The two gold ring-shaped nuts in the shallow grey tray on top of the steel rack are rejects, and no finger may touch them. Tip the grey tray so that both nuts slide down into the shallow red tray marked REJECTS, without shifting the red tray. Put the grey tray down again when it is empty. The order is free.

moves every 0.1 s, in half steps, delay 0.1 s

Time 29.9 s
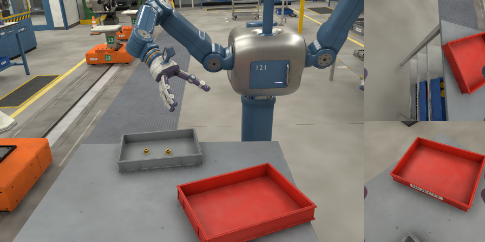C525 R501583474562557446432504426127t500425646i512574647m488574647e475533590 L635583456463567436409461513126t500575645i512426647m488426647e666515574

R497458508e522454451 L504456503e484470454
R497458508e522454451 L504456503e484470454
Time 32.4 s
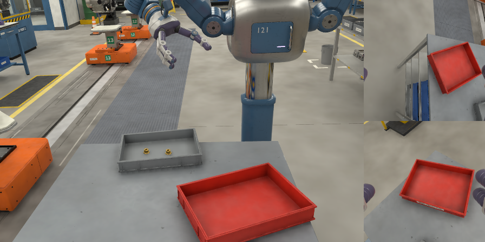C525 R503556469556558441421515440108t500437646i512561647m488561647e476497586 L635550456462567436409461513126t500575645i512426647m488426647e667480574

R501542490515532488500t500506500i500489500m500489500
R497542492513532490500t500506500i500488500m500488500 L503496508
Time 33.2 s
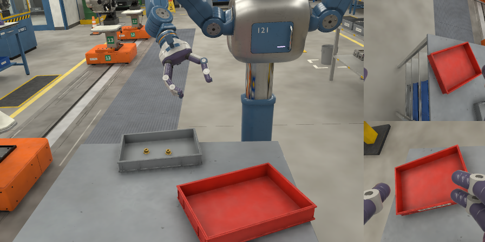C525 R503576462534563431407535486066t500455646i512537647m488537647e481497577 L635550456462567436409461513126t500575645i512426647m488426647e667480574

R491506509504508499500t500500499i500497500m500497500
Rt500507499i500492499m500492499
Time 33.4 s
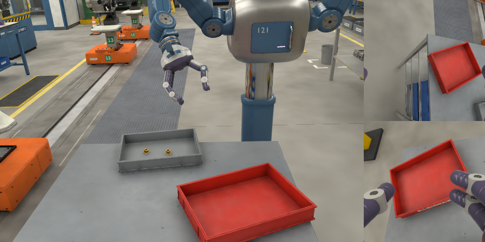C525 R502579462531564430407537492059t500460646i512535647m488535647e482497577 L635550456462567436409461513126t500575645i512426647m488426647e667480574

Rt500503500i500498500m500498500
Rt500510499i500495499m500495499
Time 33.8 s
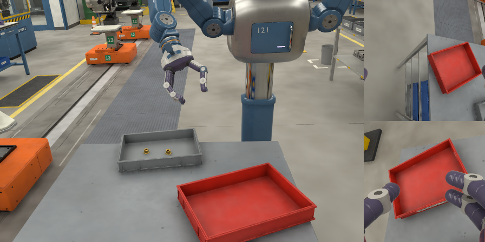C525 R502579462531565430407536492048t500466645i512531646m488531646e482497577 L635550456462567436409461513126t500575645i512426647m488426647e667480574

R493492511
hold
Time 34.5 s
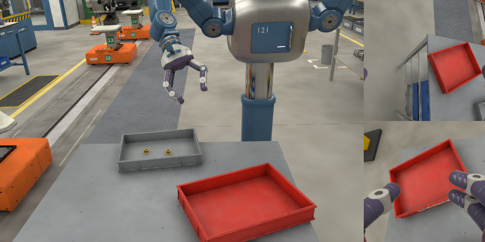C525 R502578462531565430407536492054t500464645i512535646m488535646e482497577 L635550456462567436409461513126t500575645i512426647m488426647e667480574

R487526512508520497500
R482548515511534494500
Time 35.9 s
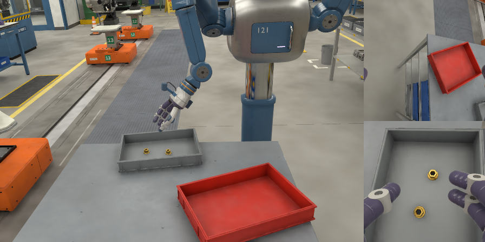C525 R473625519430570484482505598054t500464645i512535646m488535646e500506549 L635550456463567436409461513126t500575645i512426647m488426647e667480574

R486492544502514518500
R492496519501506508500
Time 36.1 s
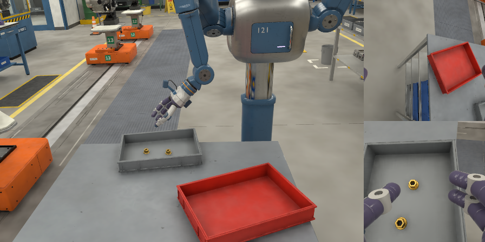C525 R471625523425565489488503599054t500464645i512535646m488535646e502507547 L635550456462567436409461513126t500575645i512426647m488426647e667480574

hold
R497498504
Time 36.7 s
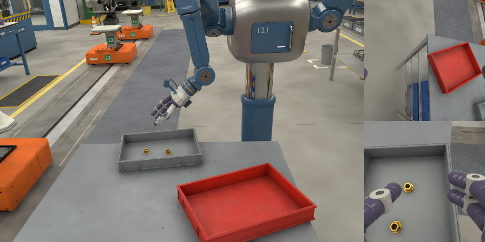C525 R471625527424564488488503599043t500470645i512530647m488530647e500508547 L635550456462567436409461513126t500575645i512426647m488426647e667480574

R494538563492490499500t500512500i500488500m500488500
R492552549492492501500t500503500i500498500m500498500
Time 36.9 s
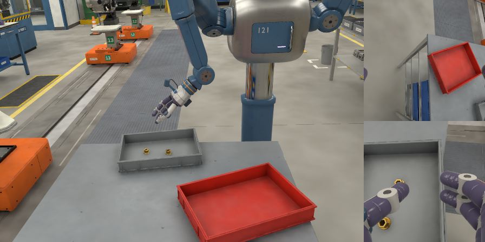C525 R471629533425564483484507598029t500477645i512522647m488522647e492514548 L635550456462567436409461513126t500575645i512426647m488426647e667480574

R496556529496494501500t500511497i500491498m500491498
R500554514t500503499i500497499m500497499
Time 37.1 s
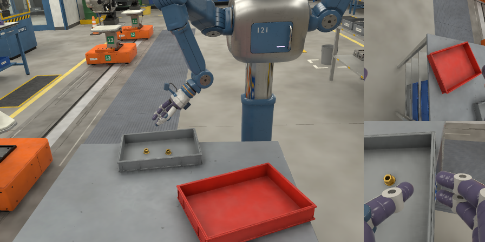C525 R470635536426564480482509598023t500480645i512520646m488520646e490521545 L634550456463567436409461513126t500575645i512426647m488426647e667480574

R499544506t500510497i500491498m500491498
R499536508t500497502i500502501m500502501
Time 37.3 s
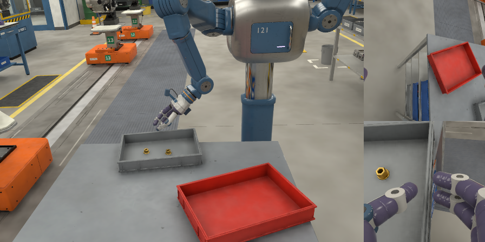C525 R471641536425564480481508598015t500485644i512516645m488516645e492526541 L635550456462567436409461513126t500575645i512426647m488426647e667480574

R497528508t500504499i500497499m500497499
R497524506t500496502i500502501m500502501
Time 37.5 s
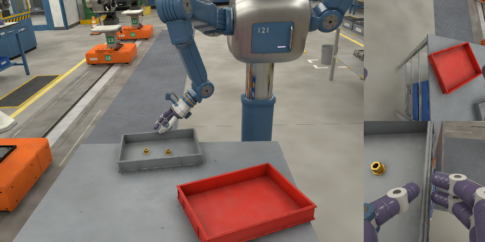C525 R471644536426564480481508598015t500485644i512516646m488516646e494529539 L635550456462567436409461513126t500575645i512426647m488426647e667480574

R497518504i500501501m500501501
R499514504
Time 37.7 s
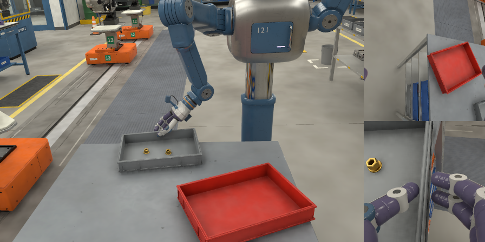C525 R471646536426564480481508598016t500484645i512516646m488516646e496532537 L635550456463567436409461513126t500575645i512426647m488426647e667480574

R499508504
hold
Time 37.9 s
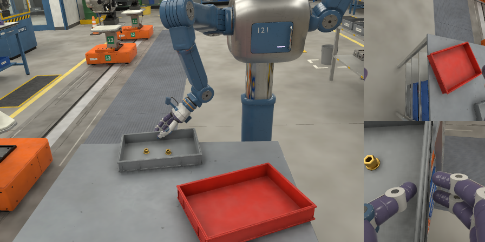C525 R471647536426564480481509598018t500482645i512517646m488517646e496533537 L635550456462567436409461513126t500575645i512426647m488426647e667480574

hold
hold
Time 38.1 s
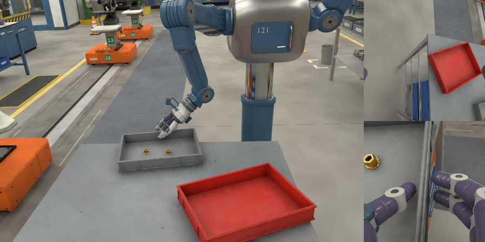C525 R471647536426564480481509598018t500482645i512517646m488517646e496533537 L635550456462567436409461513126t500575645i512426647m488426647e667480574

hold
hold
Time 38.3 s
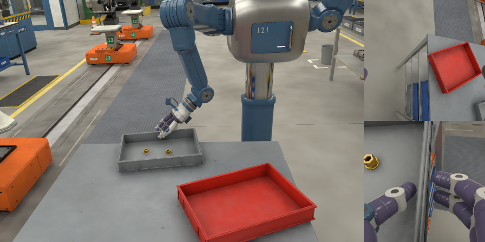C525 R471647536426564480481509598018t500482645i512517646m488517646e496533537 L635550456462567436409461513126t500575645i512426647m488426647e667480574

R497500506
hold
hold
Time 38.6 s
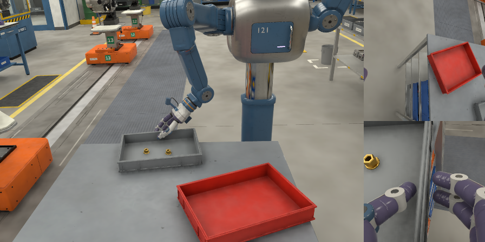C525 R471648536426564480481508598018t500482645i512517646m488517646e496533537 L635550456462567436409461513126t500575645i512426647m488426647e667480574

Rt500501500i500499500m500499500
Rt500505500i500495500m500495500
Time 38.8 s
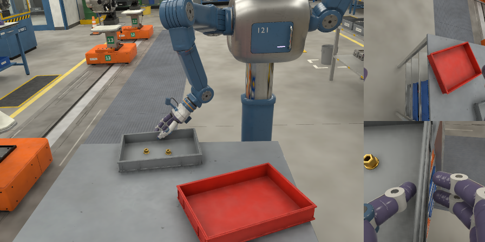C525 R471648536426564480481509598018t500482645i512517646m488517646e496533537 L635550456462567436409461513126t500575645i512426647m488426647e667480574

hold
Rt500505500i500495500m500495500
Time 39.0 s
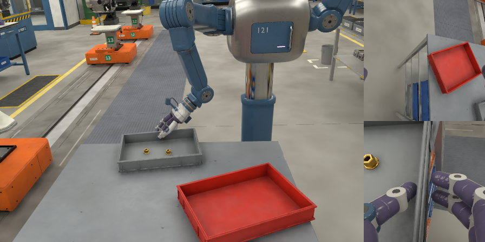C525 R471648536426564480481509598011t500486645i512514647m488514647e496533537 L635550456462567436409461513126t500575645i512426647m488426647e667480574

Rt500505500i500495500m500495500
Rt500501500i500495500m500495500
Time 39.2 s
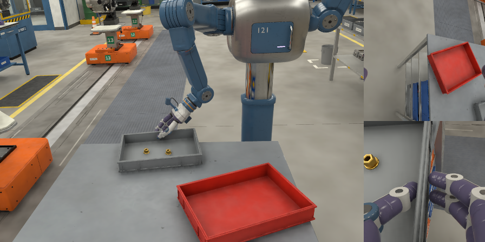C525 R471648536426564480481509598007t500488646i512511647m488511647e496533537 L635550456462567436409461513126t500575645i512426647m488426647e667480574

Rt500499500i500495500m500495500
Ri500495500m500495500
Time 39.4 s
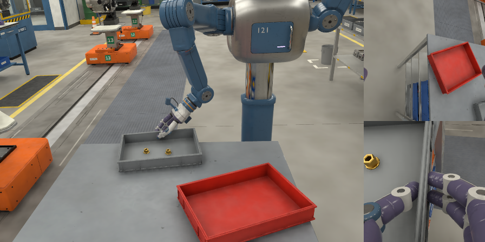C525 R471648536426564480481508598004t500487646i512508647m488508647e496533537 L635550456462567436409461513126t500575645i512426647m488426647e667480574

Rt500506498i500496498m500496498
Rt500516493i500491495m500491495
Rt500524488i500485492m500485492
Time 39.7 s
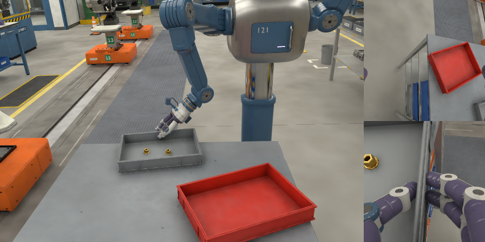C525 R471648536426564480481509598002t500488646i512507647m488507647e496533537 L635550456462567436409461513126t500575645i512426647m488426647e667480574

R497490506t500524487i500483491m500483491
R497478508498500500500
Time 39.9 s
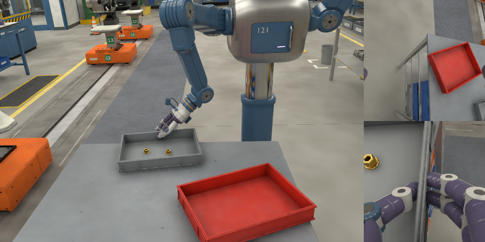C525 R471648536426564480481508598000t500490645i512507646m488507646e495532537 L635550456462567436409461513126t500575645i512426647m488426647e667480574

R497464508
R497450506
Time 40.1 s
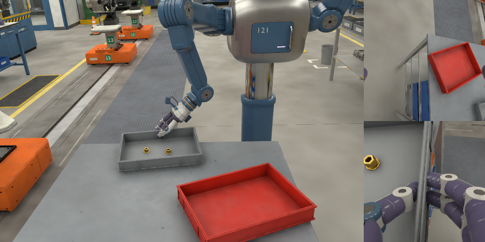C525 R471645536426564480481509598000t500490645i512506646m488507646e493529540 L635550456462567436409461513126t500575645i512426647m488426647e667480574

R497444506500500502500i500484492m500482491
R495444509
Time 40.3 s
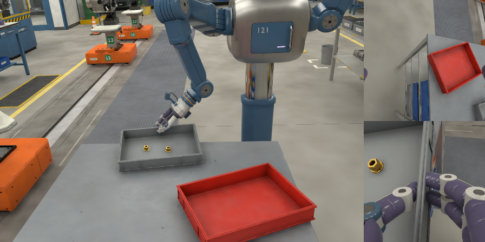C525 R471639536426564480481509598000t500490645i512505645m488508646e490524544 L635550456462567436409461513126t500575645i512426647m488426647e667480574

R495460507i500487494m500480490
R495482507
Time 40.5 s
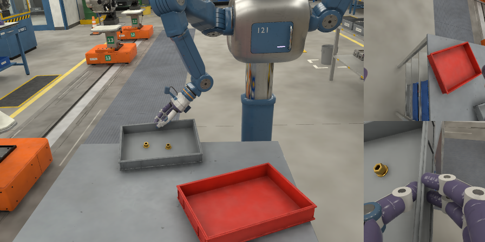C525 R471634537426564480481509598000t500489646i512504645m488509646e486520548 L635550456462567436409461513126t500575645i512426647m488426647e667480574

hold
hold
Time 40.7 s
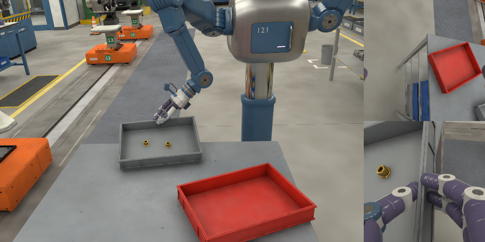C525 R470633537426564480481508598000t500489646i512504645m488509646e486520548 L635550456462567436409461513126t500575645i512426647m488426647e667480574

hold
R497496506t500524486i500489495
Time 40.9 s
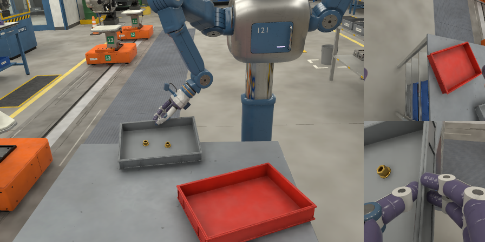C525 R470633537426564480481508598000t500489646i512504645m488509646e486520548 L635550456462567436409461513126t500575645i512426647m488426647e667480574

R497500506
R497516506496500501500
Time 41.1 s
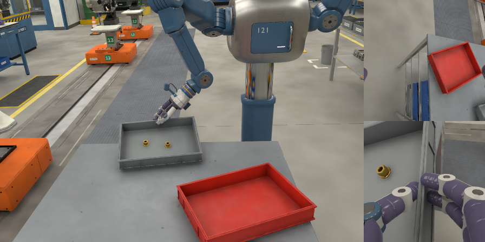C525 R471633537426564480481508598000t500489646i512504645m488509646e487520548 L635550456462567436409461513126t500575645i512426647m488426647e667480574

R497532506
R499536504
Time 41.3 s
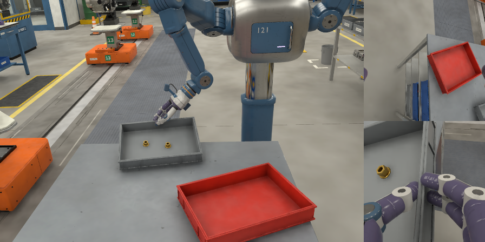C525 R470636537425563480481509598000t500490645i512504645m488509646e489523545 L635550456462567436409461513126t500575645i512426647m488426647e667480574

R499532504
R499526506
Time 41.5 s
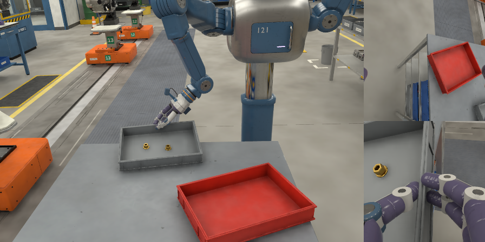C525 R470640536425563479481510598000t500490645i512505645m488508646e491527541 L635550456463567436409461513126t500575645i512426647m488426647e667480574

R497522506
R497520506
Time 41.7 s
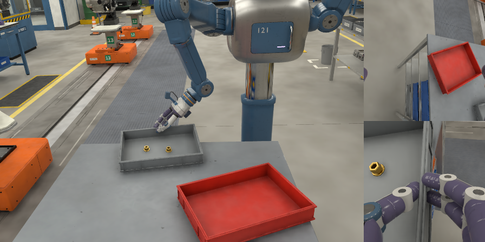C525 R471643536425563479481510598000t500490645i512506645m488508646e493530539 L635550456462567436409461513126t500575645i512426647m488426647e667480574

R499516506
hold
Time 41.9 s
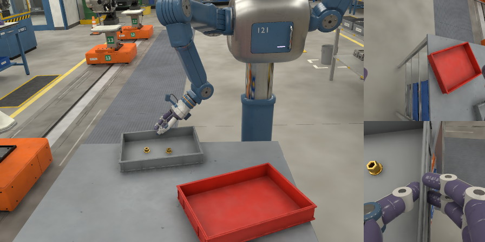C525 R470645537425563479481510598000t500490645i512506645m488507646e494531538 L635550456463567436409461513126t500575645i512426647m488426647e667480574

R499500504502500500500
hold
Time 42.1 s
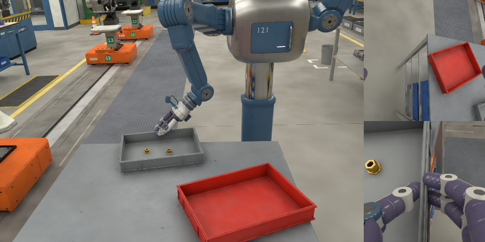C525 R471646537425563479481510598000t500490645i512506645m488507646e495532538 L635550456462567436409461513126t500575645i512426647m488426647e667480574

hold
Rt500517491i500490496m500487493
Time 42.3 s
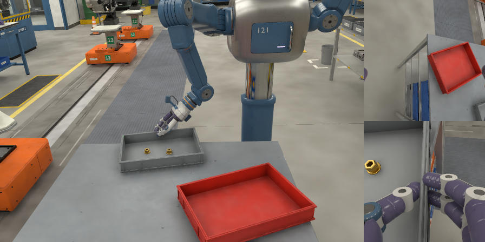C525 R470646536425563480481509598000t500490645i512506645m488507646e495531538 L635550456462567436409461513126t500575645i512426647m488426647e667480574

Rt500505498i500497499m500496498
Rt500499500i500501500m500501500
Rt500497500i500503500m500503500
Rt500495500i500506500m500506500
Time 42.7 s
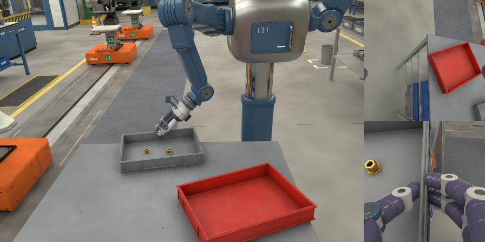C525 R471645536425563480481509598003t500488646i512508646m488509646e495531538 L635550456462567436409461513126t500575645i512426647m488426647e667480574

Rt500493500i500509501m500509500
Rt500495500m500507500
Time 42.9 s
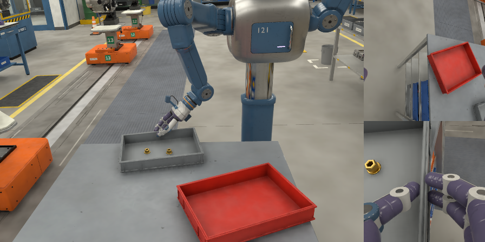C525 R471645536425563480481509598009t500486645i512511646m488512646e494531538 L635550456462567436409461513126t500575645i512426647m488426647e667480574

Rm500504500
R497502506
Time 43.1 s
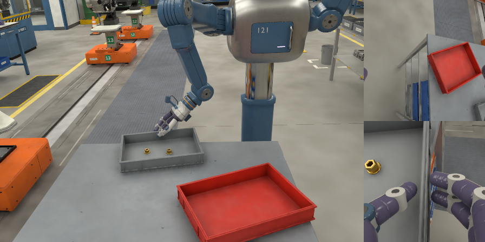C525 R471646536425564480481509598018t500482645i512516646m488517646e494531538 L635550456462567436409461513126t500575645i512426647m488426647e667480574

R497508506
R497512504
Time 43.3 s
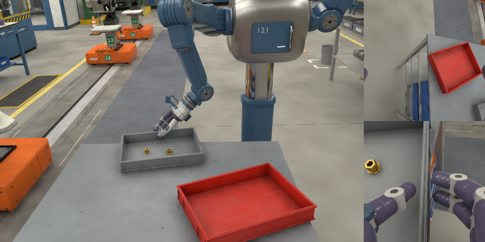C525 R470646537425564480481509598018t500482645i512517646m488517646e495532538 L635550456462567436409461513126t500575645i512426647m488426647e667480574

R499508504
hold
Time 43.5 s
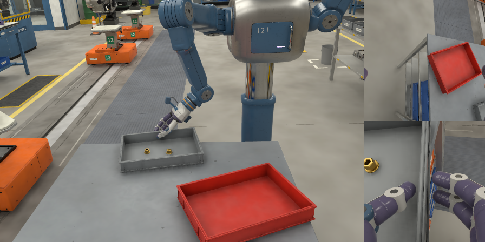C525 R470647536425563480481509598019t500482645i512517647m488517646e496533537 L635550456462567436409461513126t500575645i512426647m488426647e667480574

hold
Rt500501500i500499500
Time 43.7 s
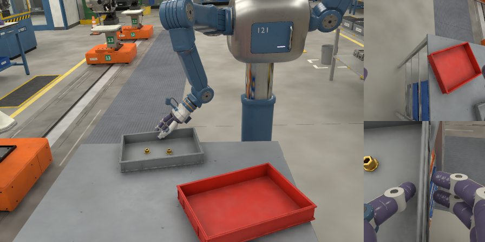C525 R471648536425564480481509598019t500482645i512517647m488517646e496533537 L635550456462567436409461513126t500575645i512426647m488426647e667480574

Rt500505500i500495500m500496500
hold
Rt500505500i500495500m500496500
